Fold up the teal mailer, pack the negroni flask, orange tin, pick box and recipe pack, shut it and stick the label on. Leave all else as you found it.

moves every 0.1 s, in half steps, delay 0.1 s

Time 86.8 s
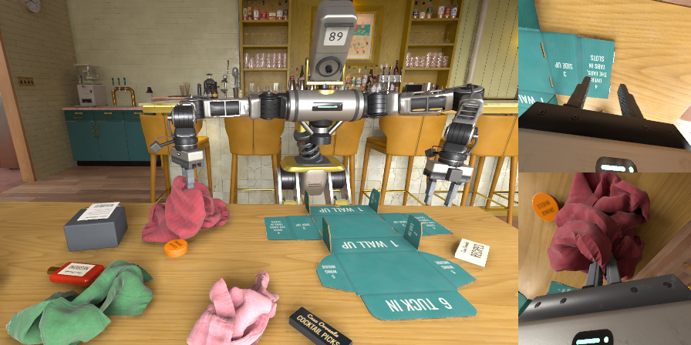C517 R448576447499600500438500578008e438519518 L638588448490599501599510492050e685511503

hold
R500500500500502500500
hold
hold
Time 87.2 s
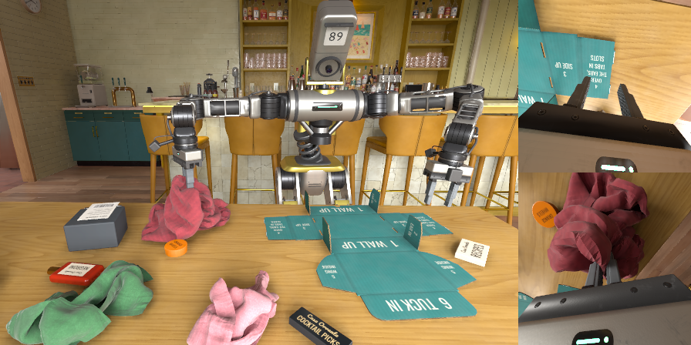C517 R448576447500600500442500582008e438519519 L638588448490599501599510492050e685511503

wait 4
R498488502500498500500
R498476502500496500500
R500470504500496500500
R500472504500496500500
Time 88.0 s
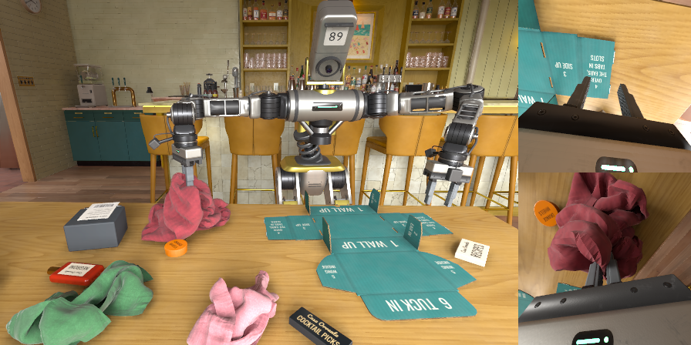C517 R448573447500600500441500580008e438519519 L638588448490599501599510492050e685511503

R500472504500496500500
R500474502500496500500
R500482502
hold
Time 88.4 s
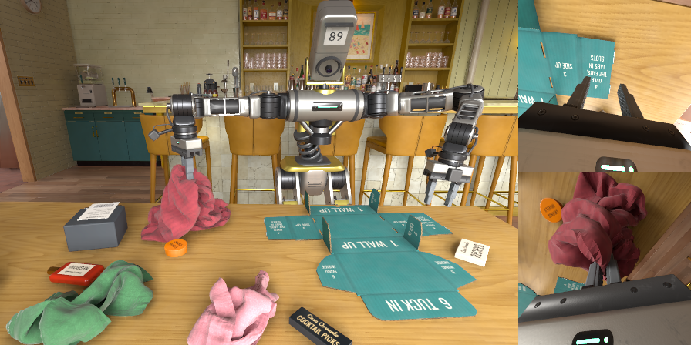C517 R448568448500600500438500578008e437518519 L638588448490599501599510492050e685511503

R500500500502500500500
hold
R500500500500500500500
hold
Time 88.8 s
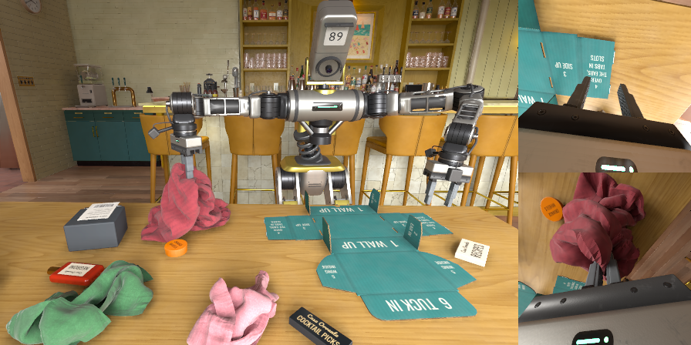C517 R448567448500600500437500578008e438518519 L638588448490599501599510492050e685511503

hold
hold
R500520500500494500500
R502540500500486500500
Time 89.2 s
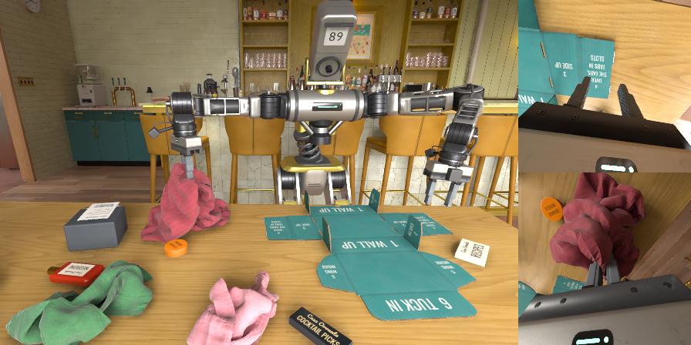C517 R448567448500600500436500577008e438518519 L638588448490599501599510492050e685511503

R502550500500482500500
R500550500500482500500
R500550500500482500500
R500550500500482500500
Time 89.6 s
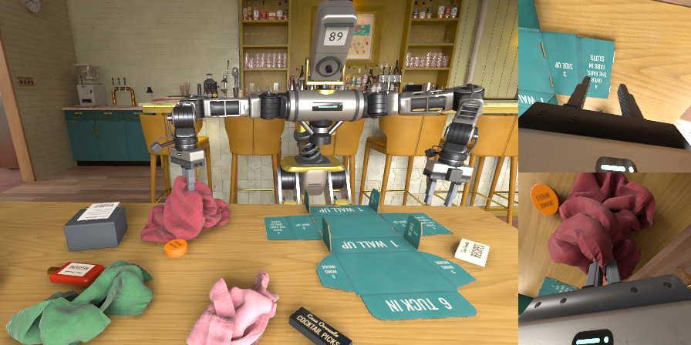C517 R448579448500600500425500566008e438520519 L638588448490599501599510492050e685511503

R502548500500482502500
R502544500500482500540
R502526500500488500540
R500508500500496500532
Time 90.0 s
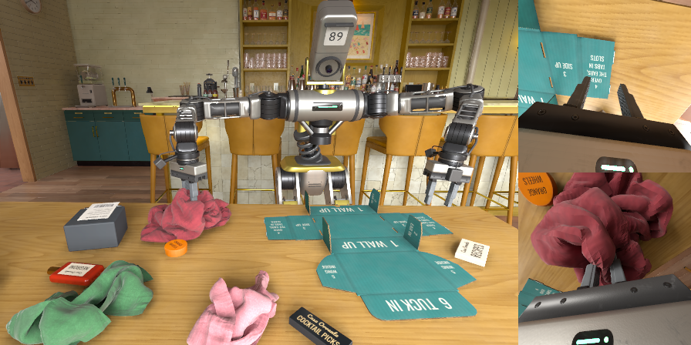C517 R448588448500600500418500557047e438521518 L638588448490599501599510492050e685511503

R500500500
R500496500
R500470500500498500500
R502438500500496500500
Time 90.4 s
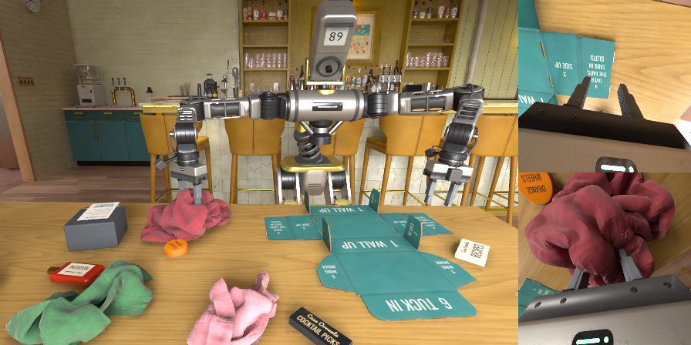C517 R449587448500600500418500557050e438521518 L638588448490599501599510492050e685511503

R502420500500494500500
R502416500500492500500
R500420502500494500500
R500430502500494500500
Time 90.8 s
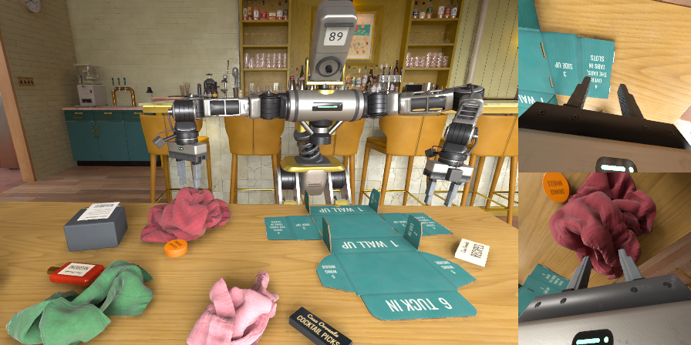C517 R449568448500600500415500553050e438519519 L638588448490599501599510492050e685511503

R500460500
R502488500
hold
R500500500
hold
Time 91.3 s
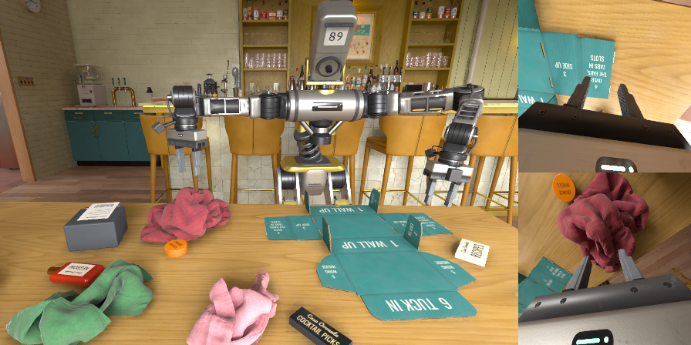C517 R449563448500600500414500551050e438518519 L638588448490599501599510492050e685511503

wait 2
R532504495500494500500
R564506491500486500500
R586508488500480500500e507498470
R594512488500478500500e509498462
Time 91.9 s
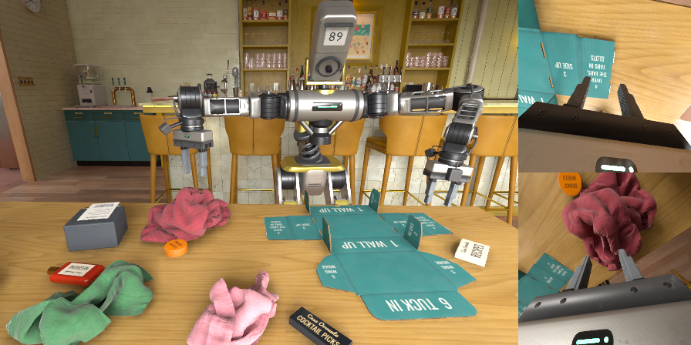C517 R458563447500600500411500545050e439519515 L638588448490599501599510492050e685510503

R598516488500474500500e513502458
R598520488500472498500e517508454
R596528488500472496500e519508454
R592538490500470494500
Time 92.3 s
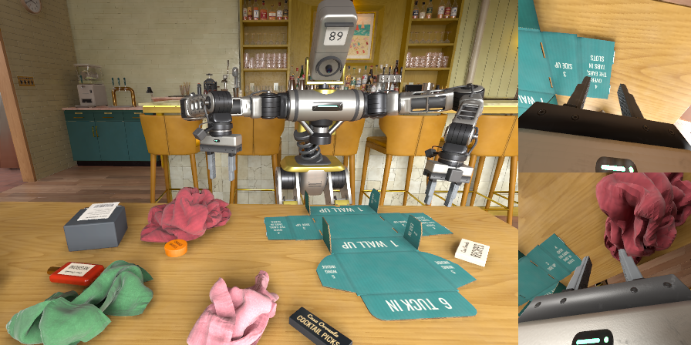C517 R476567445500600500404500529050e441519507 L638588448490599501599510492050e685511503

R584546490500466494500
R576554492500466492500
R570556491500466492500
R566554491500466492500
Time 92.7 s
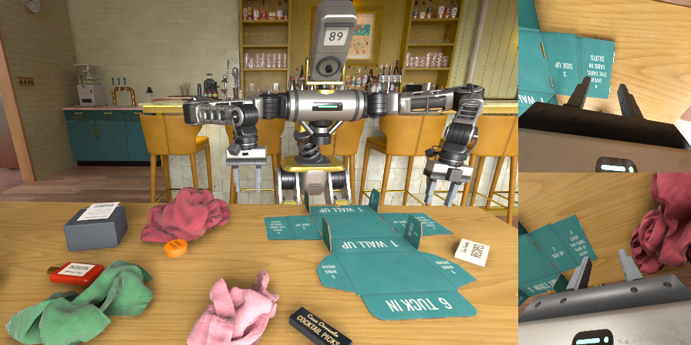C517 R497578442505600501400505503050e448524496 L638588448490599501599510492050e685511503

R562550493500470492500
R552544495498474492500
R530526497498484496500
hold
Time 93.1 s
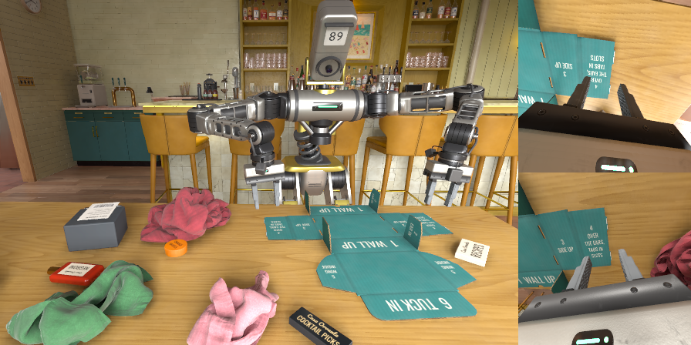C517 R509588441510599502402510481050e452528490 L638588448490599501599510492050e685511503

hold
hold
R500526502e500502500 L498526500
R500552504500502500500 L498552498e492512484
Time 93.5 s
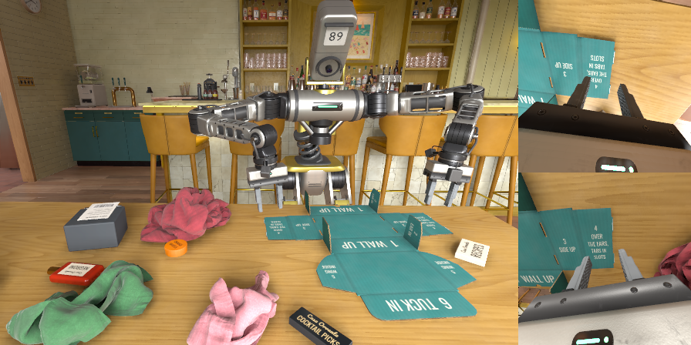C517 R509589441510599502402510480050e452528490 L638588448490599501599510492050e685511503

R500560504 L498562500e492516484
R502554504 L496554500498502500500e494516488
R502540502 L498540500
R502524502 L498524498
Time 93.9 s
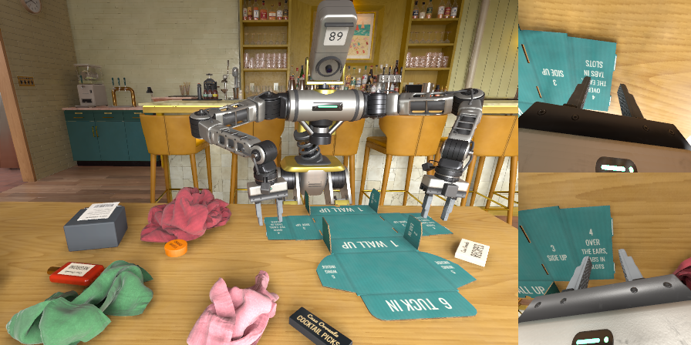C517 R510602442510599502402510481050e453532490 L638601448490599501599510491050e682515499

R500512500
R500504500
L500502500
hold
R502502500 L498502500
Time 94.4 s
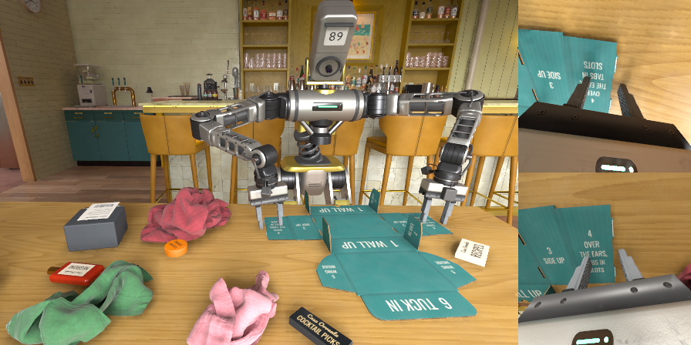C517 R510603442510600502402510481050e453533490 L637603448490600501599510491050e682515499

R508502500 L490500500
R518502502 L482500498
R524502501 L478500498
R524502501498500496500 L480500498498500502500
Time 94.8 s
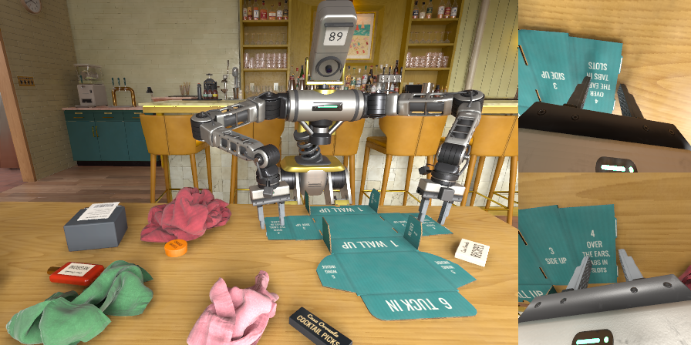C517 R512603442509600502402509481051e455533488 L635603448490600501599510491051e681515497

R520498500486502494500 L486496498486498502500
R518492500472504491500 L486492498472496505500
R518488500468508489500 L484486498466492507500
R518484500470512489500 L484482496468488509500
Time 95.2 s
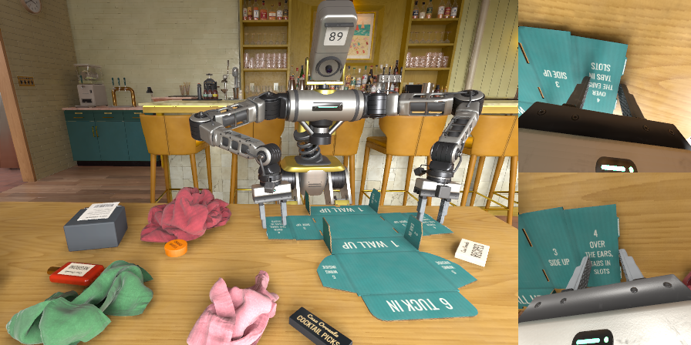C517 R512602442510599488402508484051e452533491 L634602448491599488599508493051e683515500

R518482498478518490500 L484482494478480508500e512498522
R518478496488526488500 L484480492486474510500e506496512
R522470498496520478500 L480470494492480520500e508496518
R524460500497512468500 L478460496495490530500
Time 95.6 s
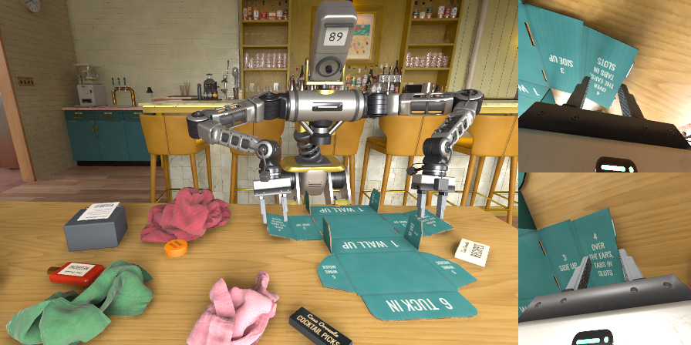C517 R513598441511596473401511499051e449533495 L634598447491596472599511509051e686515506

R532456501499504462500 L470456499495496538500
R538460503501498460500 L466462501497500540500
R546464505505494462500 L458466501503506536500
R544470503511490470500 L458470499509510528500
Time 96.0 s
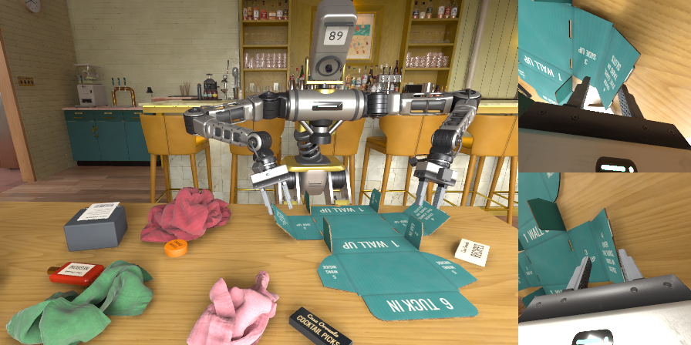C517 R520588441536589474407538501050e445530502 L627588447466589470592538510050e691515514

R540486501518486496500 L460484499518514504500
R536502501522484524496 L466504499526516479496
R524516504525486537500 L478516498527514465500
R510520502525488541491e562494423 L490520500527510459489e438470413
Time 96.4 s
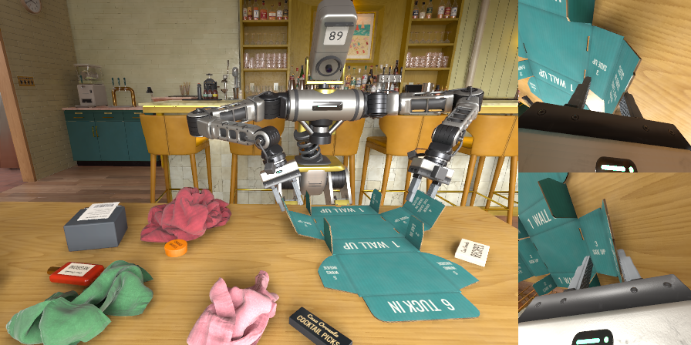C517 R527588442528596492404528497046e453531489 L620588446472596489596528506046e684512501

R500520500517494546500 L500520500519506456500e436470423
R494518498507498546486 L506520498511504456486e441478437
R492512500501500538500 L510514500505502462500e453484455
R490506500499500528476 L512506500501500472476e465486471
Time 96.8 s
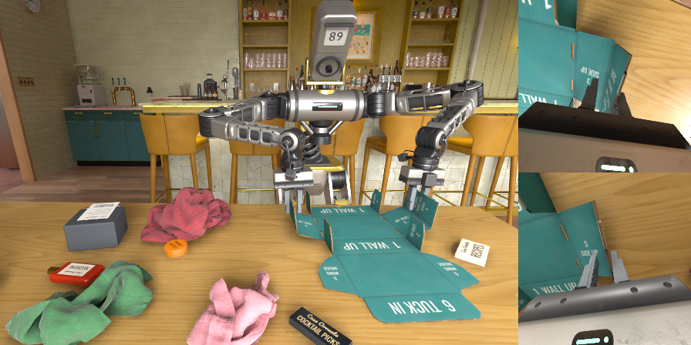C517 R526592442499600500400499495024e465529478 L621592447502600500600498504024e672507488

R492502498498500516500 L508500500500498484500
R494500498
L506500500
L506500500500502498500
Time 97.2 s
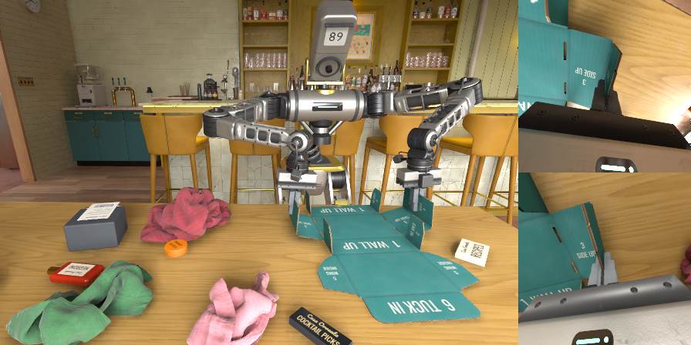C517 R526592442493600500400493495002e467529476 L621592447508600500600492506002e669506486

hold
hold
R500478502 L500478502
R506454506 L494456504
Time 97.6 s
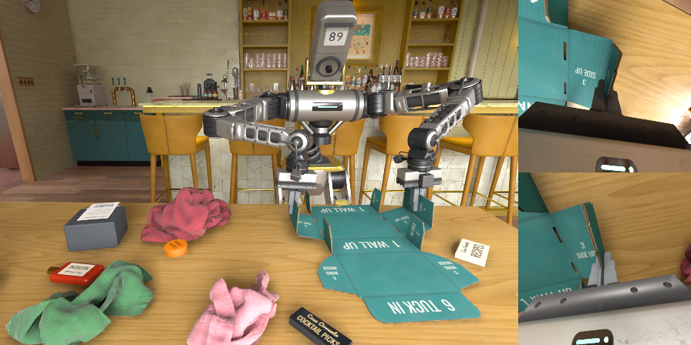C517 R526590442492600500400492495002e467528476 L621590447508600500600492506002e669505486

R516442508 L482444506
R526444507 L472444507
R538448505 L462448503
R548456505 L454458501
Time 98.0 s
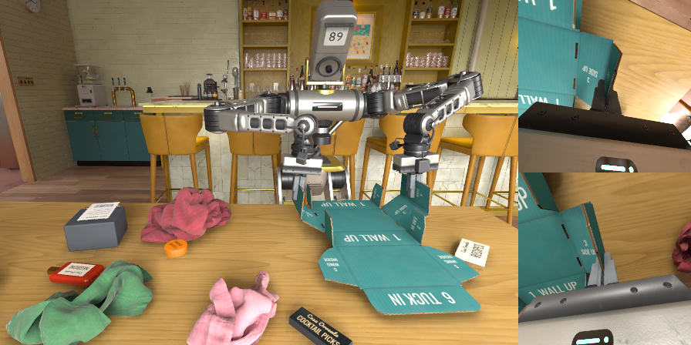C517 R530580444491600500401491495002e468525474 L617579448509600500599491506002e669501487

R554466503 L446466499e462476479
R558474503 L442474497
R558484501 L442484497
R554492501 L446494499
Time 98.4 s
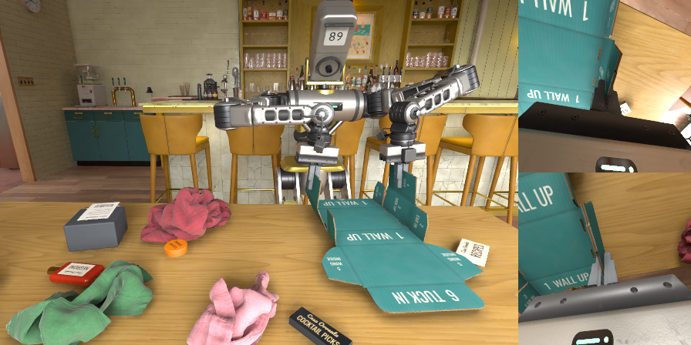C517 R543573445491600500401491495002e480522468 L604572447509600500599491506002e659496481

R534496499 L466498499
R508498500 L492500500
R472502499500502494500 L528504503500502506500
R444508495500502490513e437502529 L556508503500502510513
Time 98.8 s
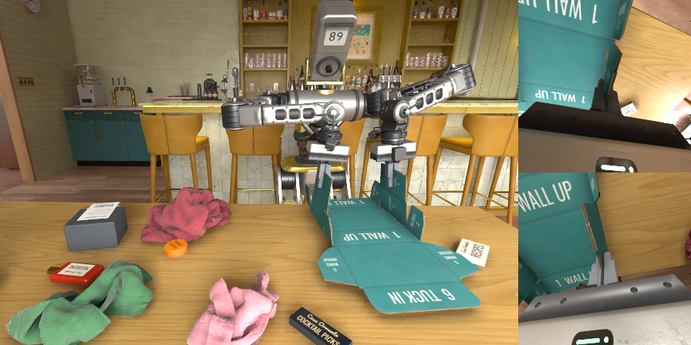C517 R546572445491600500401491495002e483522466 L601572447509600500599491506002e656496479

R432514493500502488500 L568514503500502512500
R434518495500500488538 L564516501498502512525
R452508491 L548506497
R472490489 L530490491500500502500
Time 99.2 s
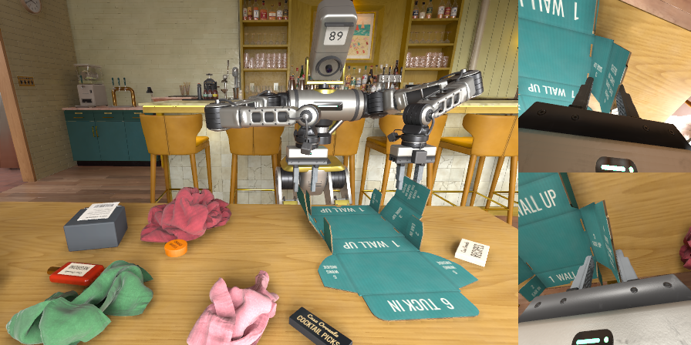C517 R533575444500600500400500495040e469523474 L614575448500600500600500505040e669500487

R488466492 L514466492
R496452498 L504452496e500476510
R500464500 L500464500
R500488500
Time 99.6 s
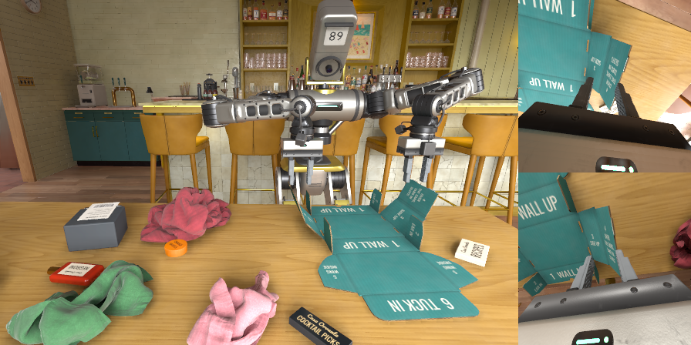C517 R531568442500600499400500495040e467521475 L617567446500600500600500505040e672498490

hold
hold
R520500496500478500506 L494502516500520500507
R540500489500456500513 L489504532500540500514
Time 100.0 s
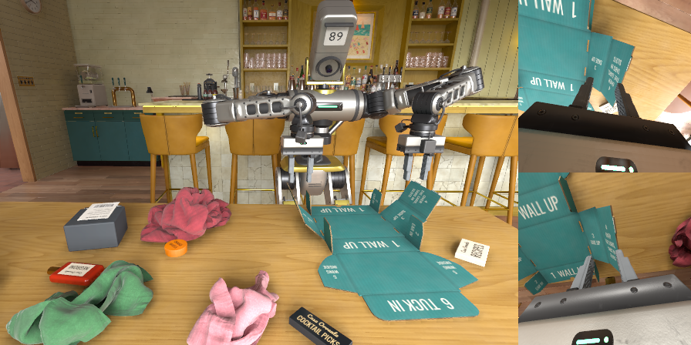C517 R532567442500600500401500489040e468520474 L616567448500600500600500499040e672497491

R550500487500446500500 L487504540500550500500
R552502487500442500520e541492475 L485504542500552500522
R554502487500440500500 L485504544500554500500e506498508
R554500485500440500527 L485504544500554500508
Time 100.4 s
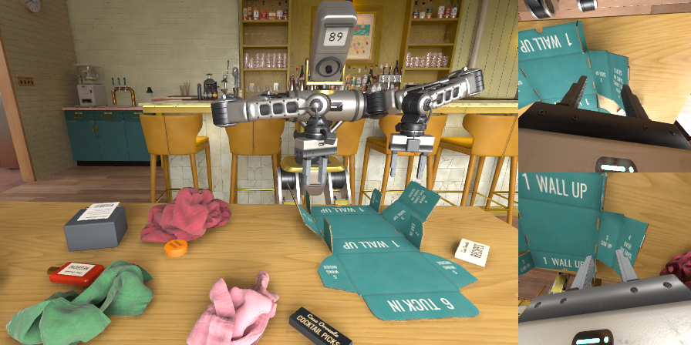C517 R542568439500600500411499453052e475520470 L613568456500600500594500466062e673498492

R554500485500440498500 L485506540500554500500
R556506485500442498509 L483512538500554498507
R566516481498442494500 L483516534498554498500
R576528476496444490509 L483522530496554498507e496500494
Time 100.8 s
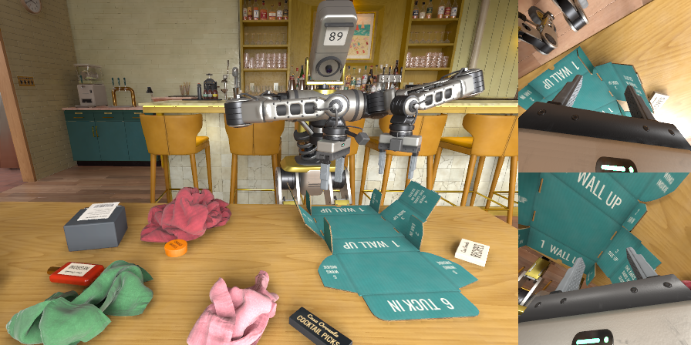C517 R554568436501600500440501420076e486519465 L610570464501600499572499431077e674498493

R585540472494446486500 L483526524494554498500
R589546472494450484509 L482528522494552498506
R589550470496452482500 L482530522494552498500
R587548470496454482506 L482530520494552496506
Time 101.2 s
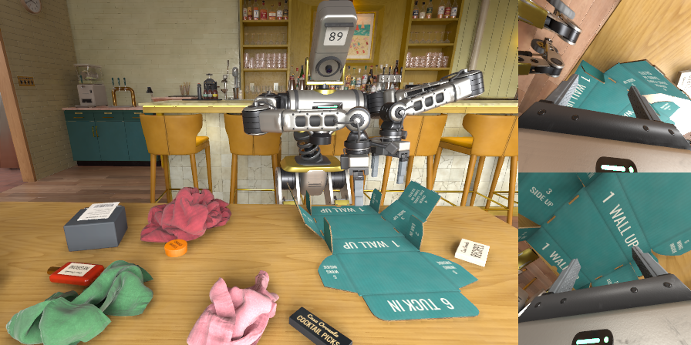C517 R575578429513599500480502402094e503526462 L606576470501600493535494406090e672500490

R577542474494458484500 L482528518494550496500
R564534479494466486500 L484524518494544498500
R536520487498482492500 L490514512496526500500
L496504504500508500500
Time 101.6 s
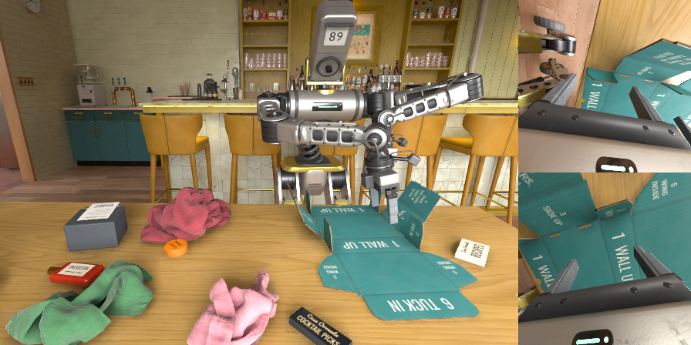C517 R588585425522598501504500400100e513531462 L603581474500599489506489401096e670502488

R500500500500500498500
hold
hold
hold
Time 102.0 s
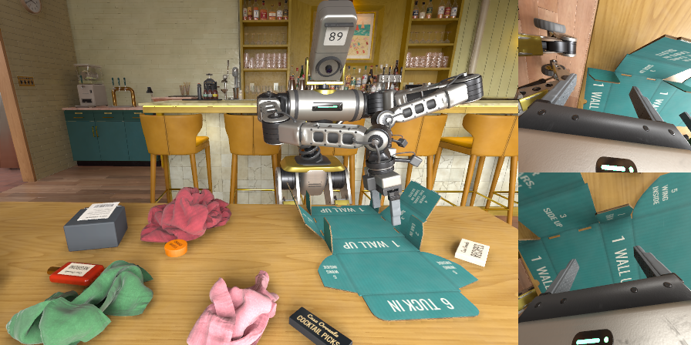C517 R588586425523597501505500400100e514532463 L602581474500599490505490401096e670502487

R502528500 L500512498
R504556500500498500500e510518504 L500526498
R504570500e512524506 L500538498500498500500
R502564498498498500500e512530508 L500544498e490518488
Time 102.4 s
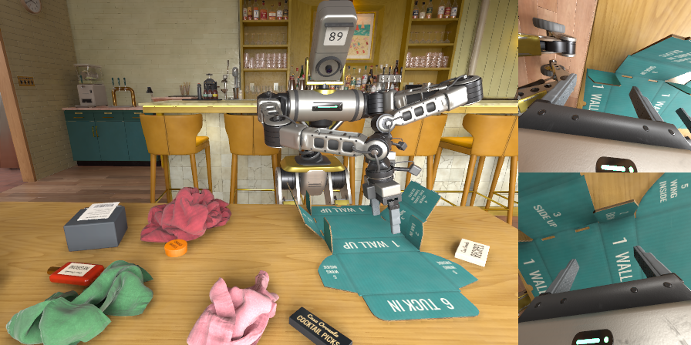C517 R589593425523597502506500400100e515534463 L602585474500599490505490401096e669504486

R500552500 L500542496500498500500
R500538500 L500536496
R500532500 L502520488
R500536500 L502504478
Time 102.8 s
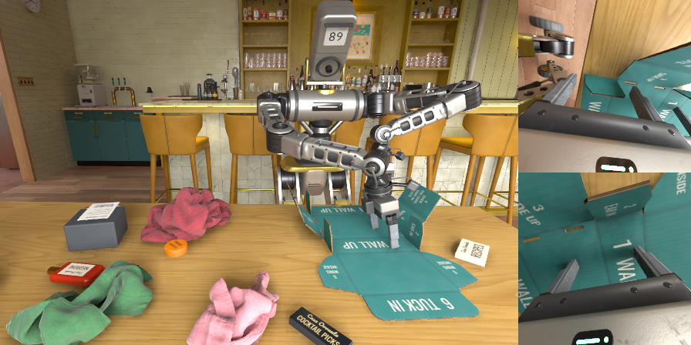C517 R589602425523597501506500400100e518539465 L602593472501599490506489401096e667509484

R500538500 L505486468
L509472458
L509466450
L507468442
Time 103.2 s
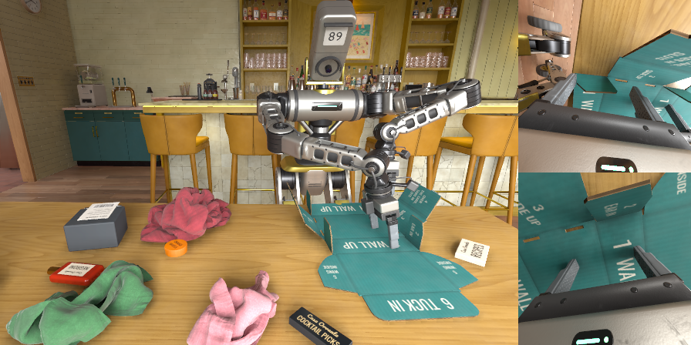C517 R589602425523597501506500400100e518539465 L603588466500600491506491401097e668506485

L505472434
L503480432
L501486434e484488490
L495488448
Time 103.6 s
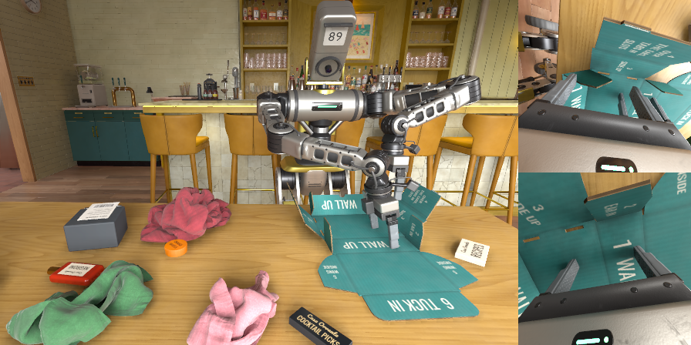C517 R589602425523597501506500400100e518539465 L604583455500600492506492401097e667504485

L476480491
L455478537
R500538500500500500500 L439492561
L435512569500498500487
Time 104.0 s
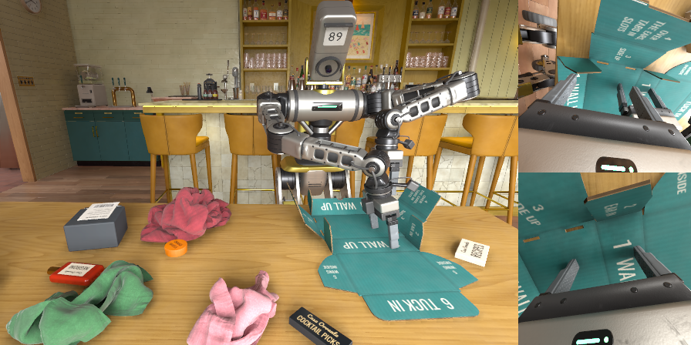C517 R589602425523597501506500400100e518539465 L597579457500599490506490401096e663501482

L437528571500500500500
L445540569500500500485e439510465
L457552555e441520469
L467558537502500502487
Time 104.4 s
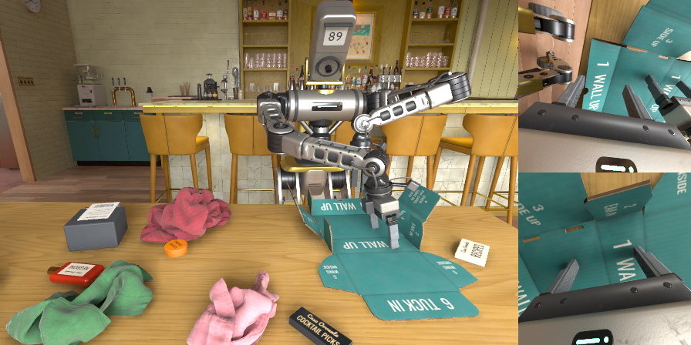C517 R589602425523597501506500400100e518539465 L583587474501599489507489401069e648504474

L478560510
L488552486502500500494
L495526466
L501498454
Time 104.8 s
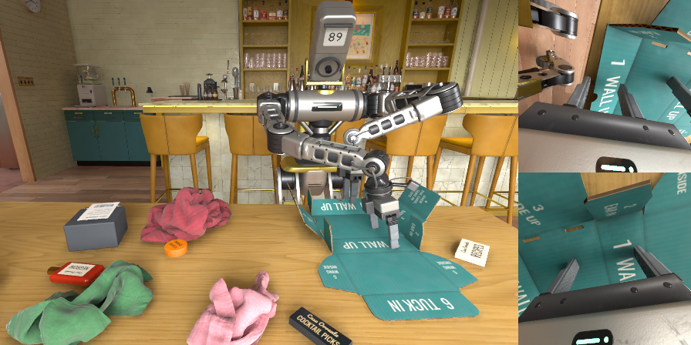C517 R589602425523597501506500400100e518539465 L579597473501599490506490401050e643510471

L505480448
L507478438
L507500442500498500500
L505524458504500502500e498512498
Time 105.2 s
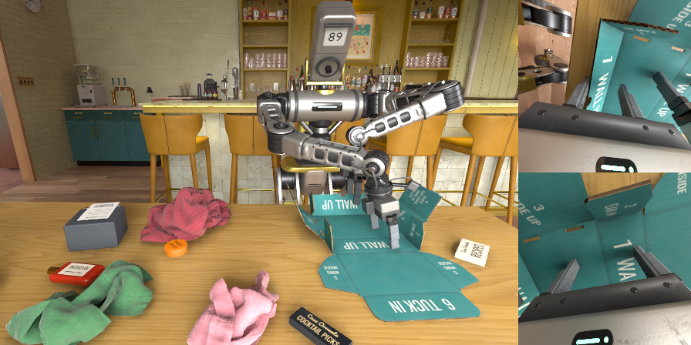C517 R589602424523597501507500400100e518539465 L580593466501600491507491401051e645509472

L504544480504500502500
L502554496504500500483
L502540504504500500500
L502518500504500500482
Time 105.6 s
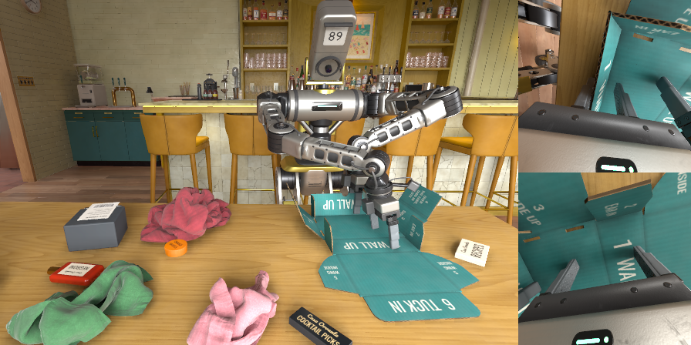C517 R589602424523597501507500400100e518539465 L580602464500600495507495400034e644514471

L502512498
L502514494
hold
hold
